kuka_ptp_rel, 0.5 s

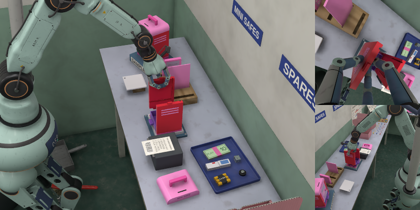R joints -20 20 109 -7 25 97, 505 183 995, 33 10 -94, 32 -95 1, 6, tips 0 -17 145, 2 6 145, -7 6 143. Torso joints 288. Base. Camera 561 -1177 2057, -4 75 -65, 100 6 0

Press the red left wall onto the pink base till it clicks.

PTP_REL {A1 -0.01, A2 0.71, A3 -0.05, A4 -1.08, A5 -0.38, A6 -0.72}
GRIP(40.9)
